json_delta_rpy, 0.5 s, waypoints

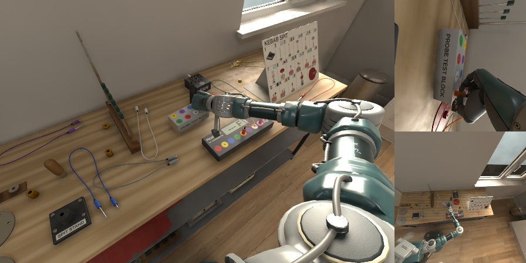R 636 -381 63, 54 -54 -64, 71 71 0, 1, tips 17 36 106, 18 58 109, 6 46 63, -10 43 55, -22 42 50. Base. Camera 118 -43 595, 57 -33 -75, -51 -86 0

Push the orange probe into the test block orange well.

{"arm": {"position": {"x": -1.9, "y": -1.5, "z": -8.9}, "rotation": {"roll": -0.1, "pitch": 0.5, "yaw": -0.1}, "grip": 0.00, "thumb": {"thumb_x": 3.5, "thumb_y": 19.9, "thumb_z": -13.1}, "index": {"index_x": 4.6, "index_y": -20.1, "index_z": -15.0}, "middle": {"middle_x": 0.0, "middle_y": 0.0, "middle_z": 0.1}, "ring": {"ring_x": -0.1, "ring_y": 0.1, "ring_z": -0.1}, "little": {"little_x": 0.4, "little_y": 0.1, "little_z": -0.1}}, "base": {"forward": 0.0, "left": 0.1, "turn_left": 0.0}}
